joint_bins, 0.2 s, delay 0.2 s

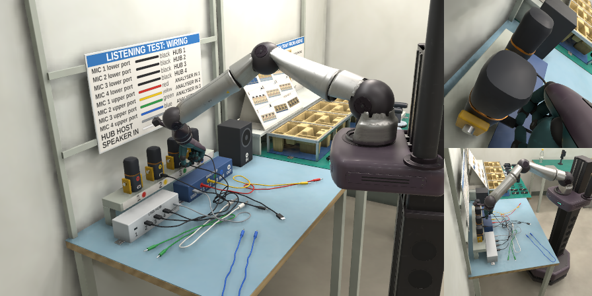R joints 25 75 38 59 106 -75 -44, 660 -174 101, 12 7 -99, -32 -94 -10, 0, tips 14 39 104, 19 53 108, 7 45 63, -10 43 56, -22 42 51. Torso joints 776. Base. Camera 123 1210 729, 26 -90 -35, -96 -27 -4

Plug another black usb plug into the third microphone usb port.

127 129 128 126 128 127 127 0 128 128 128 129 127 127 128 128 128 128 128 128 128 128 128 128 128 128 128
